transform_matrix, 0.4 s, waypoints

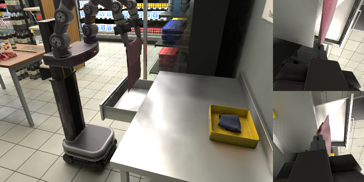R 496 -104 1229, 24 0 -97, -97 0 -24, 4. L 494 157 1227, 24 0 -97, -97 1 -24, 4. Base. Camera 931 -1202 1533, -28 83 -48, 95 31 -2
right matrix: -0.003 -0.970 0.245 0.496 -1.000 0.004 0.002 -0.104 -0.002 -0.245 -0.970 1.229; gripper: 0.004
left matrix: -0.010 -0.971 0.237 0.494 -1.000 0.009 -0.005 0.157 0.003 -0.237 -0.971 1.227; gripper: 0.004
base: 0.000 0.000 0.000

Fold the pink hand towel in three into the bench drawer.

right matrix: -0.006 -0.970 0.245 0.497 -1.000 0.007 0.003 -0.107 -0.005 -0.244 -0.970 1.228; gripper: 0.000
left matrix: -0.013 -0.971 0.237 0.496 -1.000 0.012 -0.003 0.155 0.000 -0.237 -0.972 1.227; gripper: 0.002
base: 0.000 0.000 -0.001
